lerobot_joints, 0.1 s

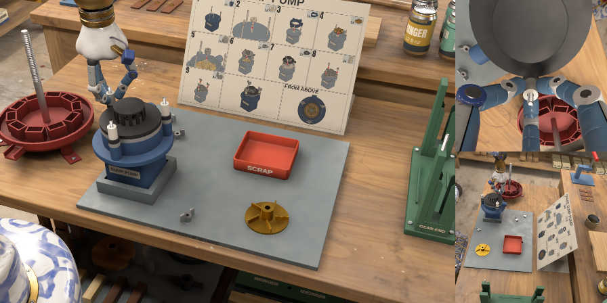R joints 12 23 20 103 -9 55 -108, 506 29 990, 1 0 -100, -49 87 -1, 14, tips 0 -15 146, 13 8 146, -13 7 146. Torso joints 536. Base. Camera -247 -452 1530, 75 24 -62, 31 -95 1
{"j1.pos": 12.0, "j2.pos": 22.7, "j3.pos": 19.7, "j4.pos": 102.9, "j5.pos": -9.3, "j6.pos": 55.4, "j7.pos": -107.6, "grip.pos": 10, "thumb_x.pos": 0.0, "thumb_y.pos": -15.2, "thumb_z.pos": 146.1, "index_x.pos": 12.7, "index_y.pos": 7.5, "index_z.pos": 146.2, "middle_x.pos": -12.6, "middle_y.pos": 7.1, "middle_z.pos": 146.1, "t1.pos": 536.1, "forward.pos": 0.0, "left.pos": 0.0, "turn_left.pos": 0.0}

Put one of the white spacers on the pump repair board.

{"j1.pos": 12.0, "j2.pos": 22.8, "j3.pos": 19.7, "j4.pos": 103.0, "j5.pos": -9.3, "j6.pos": 55.4, "j7.pos": -107.6, "grip.pos": 0, "thumb_x.pos": 0.0, "thumb_y.pos": -6.5, "thumb_z.pos": 142.0, "index_x.pos": 1.0, "index_y.pos": 0.4, "index_z.pos": 139.5, "middle_x.pos": -1.0, "middle_y.pos": 0.6, "middle_z.pos": 139.5, "t1.pos": 536.1, "forward.pos": 0.0, "left.pos": 0.0, "turn_left.pos": 0.0}
